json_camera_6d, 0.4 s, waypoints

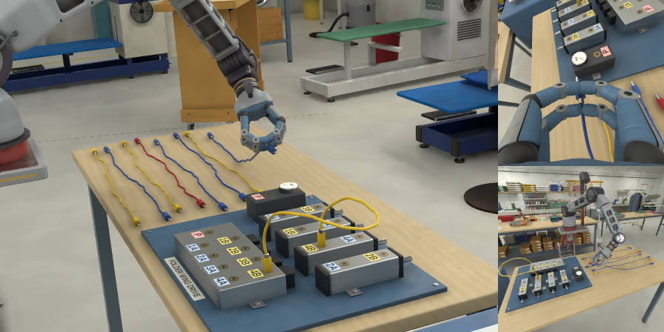R 47 -47 1851, 32 84 -43, -94 33 -5, 0, tips 18 -5 131, 18 4 132, -18 8 130, -18 -7 130. Base. Camera 661, -7 -95 -31
{"arm": {"position": [0.047, -0.047, 1.851], "rotation": [-0.098, -0.425, -0.900, -0.944, 0.327, -0.052], "gripper": 0.000, "thumb": [0.018, -0.005, 0.131], "index": [0.018, 0.004, 0.132], "middle": [-0.018, 0.008, 0.130], "ring": [-0.018, -0.007, 0.130]}, "base": [0.000, 0.000, 0.000]}

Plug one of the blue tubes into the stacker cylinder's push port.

{"arm": {"position": [0.029, -0.081, 1.738], "rotation": [-0.577, -0.163, -0.800, -0.744, 0.509, 0.433], "gripper": 0.000, "thumb": [0.018, 0.020, 0.107], "index": [0.018, -0.032, 0.094], "middle": [-0.018, -0.025, 0.097], "ring": [-0.018, 0.027, 0.096]}, "base": [0.000, 0.000, 0.000]}
